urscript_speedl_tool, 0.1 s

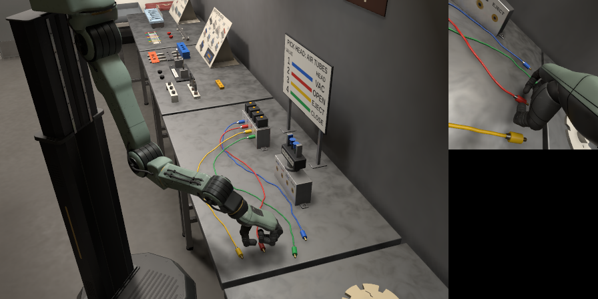R 84 968 976, 4 99 -10, 99 -2 13, 15, tips 22 32 129, 24 80 130, 8 53 82, -14 49 73. Base. Camera 1862, -2 53 85, 100 4 0

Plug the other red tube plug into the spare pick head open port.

speedl(in_tool([0.003, 0.005, -0.022, -0.05, -0.61, -0.08]), a=5)
rq_move(218)
set_thumb([0.000, 0.000, 0.000])
set_index([0.000, 0.000, 0.000])
set_middle([0.000, 0.001, 0.013])
set_ring([0.000, -0.004, 0.010])
set_base([0.000, 0.000, 0.00])
